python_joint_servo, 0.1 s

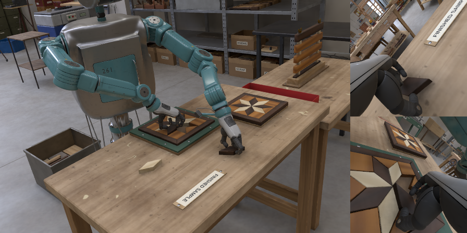R joints 91 4 -118 92 -123 28 -130, 402 117 32, -9 5 -99, 47 89 1, 21, tips 17 21 107, 17 71 108, 7 44 63. L joints 65 24 -67 54 39 -50 39, 669 231 8, 0 0 -100, -100 -5 0, 30, tips 16 -16 107, 16 -79 108, 6 -44 74. Torso joints 338. Base. Camera 1538 -382 687, -82 37 -43, 46 88 -12
right.servo_j([1.590, 0.072, -2.063, 1.600, -2.146, 0.495, -2.272])
right.gripper.move(0.021)
right.move_thumb(0.017, 0.021, 0.107)
right.move_index(0.017, 0.071, 0.108)
right.move_middle(0.007, 0.044, 0.063)
left.servo_j([1.136, 0.415, -1.164, 0.935, 0.686, -0.875, 0.680])
left.gripper.move(0.030)
left.move_thumb(0.016, -0.016, 0.107)
left.move_index(0.016, -0.079, 0.108)
left.move_middle(0.006, -0.044, 0.074)
torso.move(0.338)
base.move(0.000, 0.000, 0.000)

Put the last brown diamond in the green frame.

right.servo_j([1.587, 0.071, -2.071, 1.594, -2.141, 0.483, -2.285])
right.gripper.move(0.006)
right.move_thumb(0.016, 0.025, 0.105)
right.move_index(0.018, 0.064, 0.105)
right.move_middle(0.007, 0.044, 0.064)
left.move_thumb(0.015, -0.015, 0.107)
